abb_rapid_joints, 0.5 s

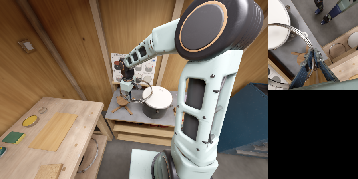R joints -5 22 31 111 -13 51 -30, 407 226 294, -2 1 -100, -95 32 2, 9. Torso joints 430. Base. Camera 1 143 808, 70 7 -71, 11 -99 0
MoveAbsJ [-4.6,21.8,30.8,110.7,-12.8,51.3,-29.8], vmax, fine, tool0;
g_MoveTo 9.2;
Set_torso [429.9];
Set_base [0.0,0.0,0.0];

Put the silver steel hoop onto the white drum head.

MoveAbsJ [10.0,15.8,25.8,117.5,-8.6,48.8,-42.3], vmax, fine, tool0;
g_MoveTo 0.0;
